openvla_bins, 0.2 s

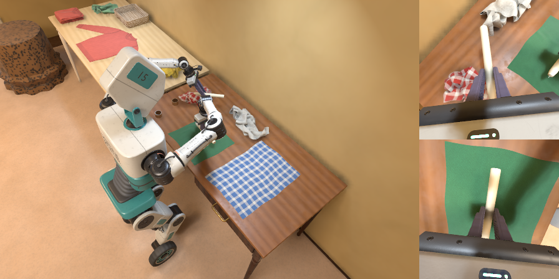R -29 -47 1713, -3 64 77, -81 43 -40, 22. L -40 -305 1822, 46 60 66, -10 77 -63, 22. Base. Camera 2118, 3 -64 -77

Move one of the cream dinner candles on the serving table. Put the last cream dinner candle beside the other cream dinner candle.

126 135 139 128 128 128 34 117 128 128 128 137 139 34 128 128 128
